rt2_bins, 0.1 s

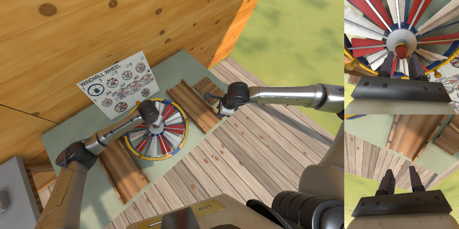R 383 -321 224, 0 0 -100, 88 -48 0, 37. L 436 30 154, 0 0 -100, 60 80 0, 38. Base. Head -15 69. Camera 214 -14 802, 35 -9 -93, -26 -97 0

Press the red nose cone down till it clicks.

0 128 128 128 128 128 128 156 128 128 123 128 128 128 152 128 128 128 128 128
